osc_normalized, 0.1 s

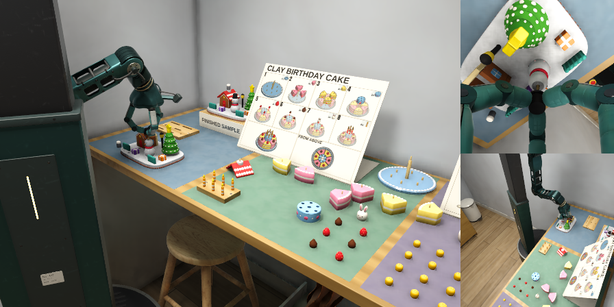R 173 -267 88, 6 7 -100, -70 71 1, 14, tips 0 -15 136, 13 8 136, -13 8 136. Base. Camera -928 -189 498, 87 -27 -41, -30 -95 0

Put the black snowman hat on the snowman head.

[-0.001, 0.000, -0.012, -0.022, 0.021, 0.001, 0.85, 0.000, 0.000, 0.000, 0.000, 0.000, 0.000, 0.000, 0.000, 0.000, 0.000, 0.000, 0.000]
